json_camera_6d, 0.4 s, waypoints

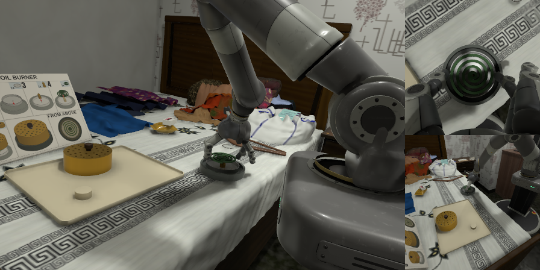R 80 73 1024, -22 73 65, 96 2 29, 102, tips 0 -64 176, 30 110 169, 0 61 178, -30 106 171. Base. Camera 413, 12 -95 -28
{"arm": {"position": [0.080, 0.073, 1.024], "rotation": [-0.202, -0.688, 0.697, 0.955, 0.018, 0.295], "gripper": 0.102, "thumb": [0.000, -0.064, 0.176], "index": [0.030, 0.110, 0.169], "middle": [0.000, 0.061, 0.178], "ring": [-0.030, 0.106, 0.171]}, "base": [0.000, 0.000, 0.000]}

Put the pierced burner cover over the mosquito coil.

{"arm": {"position": [0.083, 0.048, 1.016], "rotation": [-0.202, -0.688, 0.697, 0.955, 0.019, 0.295], "gripper": 0.115, "thumb": [0.000, -0.070, 0.176], "index": [0.030, 0.123, 0.159], "middle": [0.000, 0.068, 0.178], "ring": [-0.030, 0.123, 0.159]}, "base": [0.000, 0.000, -0.001]}
